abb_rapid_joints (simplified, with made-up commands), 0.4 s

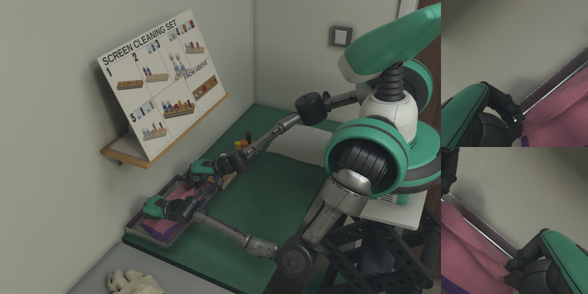R joints 70 -2 -92 64 6 -60 86, 605 145 60, 38 5 -93, 92 12 38, 0, tips 15 40 125, 24 47 125, 6 47 126, -10 43 56, -22 41 51. L joints 21 29 -3 86 41 -42 -13, 629 334 63, 38 -6 -92, -91 14 -39, 0, tips 16 -46 122, 24 -57 125, 6 -55 123, -10 -43 56, -22 -42 51. Torso joints 282. Base. Camera -90 1070 1029, 43 -70 -57, -87 -49 -5
T_ROB_R: MoveAbsJ [69.9,-2.3,-92.1,64.1,6.5,-60.0,85.9], v10, fine, tool0;
T_ROB_R: g_MoveTo 0.0;
T_ROB_R: Set_thumb [14.9,39.8,125.1];
T_ROB_R: Set_index [24.1,47.0,124.7];
T_ROB_R: Set_middle [5.5,47.0,125.7];
T_ROB_R: Set_ring [-9.9,43.1,55.7];
T_ROB_R: Set_little [-21.7,41.3,50.8];
T_ROB_L: MoveAbsJ [21.1,29.3,-2.7,85.6,40.9,-42.2,-12.7], v10, fine, tool0;
T_ROB_L: g_MoveTo 0.0;
T_ROB_L: Set_thumb [16.2,-45.5,121.6];
T_ROB_L: Set_index [24.1,-56.6,124.9];
T_ROB_L: Set_middle [5.7,-54.7,123.5];
T_ROB_L: Set_ring [-10.3,-43.2,56.0];
T_ROB_L: Set_little [-22.0,-42.1,50.6];
Set_torso [281.5];
Set_base [0.0,0.0,0.0];

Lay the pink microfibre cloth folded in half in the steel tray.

T_ROB_R: MoveAbsJ [69.7,-1.7,-91.8,65.4,6.9,-60.7,85.7], v20, fine, tool0;
T_ROB_R: Set_thumb [17.9,64.5,114.8];
T_ROB_R: Set_index [20.1,37.2,120.5];
T_ROB_R: Set_middle [4.3,37.5,119.4];
T_ROB_R: Set_ring [-10.3,42.7,55.9];
T_ROB_R: Set_little [-20.9,40.5,51.5];
T_ROB_L: MoveAbsJ [20.2,29.5,-2.4,86.8,40.9,-42.9,-12.1], v20, fine, tool0;
T_ROB_L: Set_thumb [17.2,-58.1,116.0];
T_ROB_L: Set_index [21.4,-47.9,121.8];
T_ROB_L: Set_middle [5.5,-48.8,120.5];
T_ROB_L: Set_ring [-10.6,-42.7,55.8];
T_ROB_L: Set_little [-21.3,-41.3,51.3];
Set_base [0.2,0.0,0.0];
